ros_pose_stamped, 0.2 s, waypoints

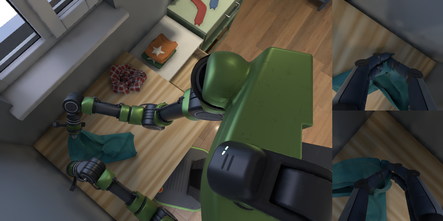R 644 -97 891, 36 13 -92, 37 -93 2, 0, tips 0 -5 145, 12 4 147, -12 4 147. L 546 88 893, 21 16 -96, 98 -2 21, 0, tips 0 6 145, 12 -4 146, -12 -5 147. Base. Camera 180 4 1918, 3 -28 -96, -98 -20 3
right_pose: {position: {x: 0.6442, y: -0.0967, z: 0.8908}, orientation: {x: -0.962, y: -0.186, z: -0.195, w: 0.029}}
right_gripper: {position: 0.0000}
right_thumb: {thumb_x: 0.0000, thumb_y: -0.0054, thumb_z: 0.1453}
right_index: {index_x: 0.0115, index_y: 0.0044, index_z: 0.1469}
right_middle: {middle_x: -0.0115, middle_y: 0.0045, middle_z: 0.1473}
left_pose: {position: {x: 0.5461, y: 0.0882, z: 0.8932}, orientation: {x: 0.703, y: 0.698, z: 0.132, w: 0.016}}
left_gripper: {position: 0.0000}
left_thumb: {thumb_x: 0.0000, thumb_y: 0.0065, thumb_z: 0.1446}
left_index: {index_x: 0.0115, index_y: -0.0042, index_z: 0.1463}
left_middle: {middle_x: -0.0115, middle_y: -0.0050, middle_z: 0.1465}
base: {forward: 0.0000, left: 0.0000, turn_left: 0.000}

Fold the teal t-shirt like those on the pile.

right_pose: {position: {x: 0.6437, y: -0.1039, z: 0.8899}, orientation: {x: -0.963, y: -0.183, z: -0.198, w: 0.027}}
right_thumb: {thumb_x: 0.0000, thumb_y: 0.0209, thumb_z: 0.1291}
right_index: {index_x: 0.0115, index_y: -0.0168, index_z: 0.1355}
right_middle: {middle_x: -0.0115, middle_y: -0.0172, middle_z: 0.1353}
left_pose: {position: {x: 0.5520, y: 0.0841, z: 0.8914}, orientation: {x: 0.706, y: 0.695, z: 0.135, w: 0.014}}
left_thumb: {thumb_x: 0.0000, thumb_y: -0.0188, thumb_z: 0.1293}
left_index: {index_x: 0.0115, index_y: 0.0155, index_z: 0.1357}
left_middle: {middle_x: -0.0115, middle_y: 0.0155, middle_z: 0.1351}
